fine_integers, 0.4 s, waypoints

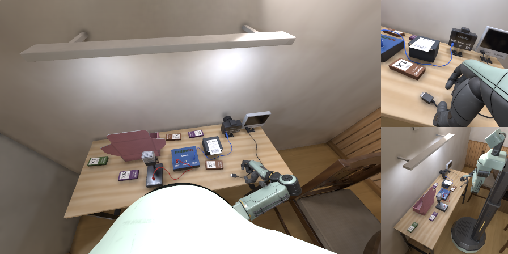R 320 -392 53, 7 37 -93, 99 -16 0, 20, tips 22 29 128, 23 84 130, 8 52 89, -13 48 79. Base. Camera 105 -15 852, 63 -12 -77, -19 -98 0
32039,-39221,5338,-21842,-18527,-4298,2028,2218,2902,12844,2259,8433,13030,779,5247,8918,-1345,4840,7925,0,0,0

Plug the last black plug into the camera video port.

33014,-35467,-188,-23357,-16880,-4522,2035,2237,2932,12841,2230,8364,12992,779,5239,8919,-1350,4881,7877,-4,0,2
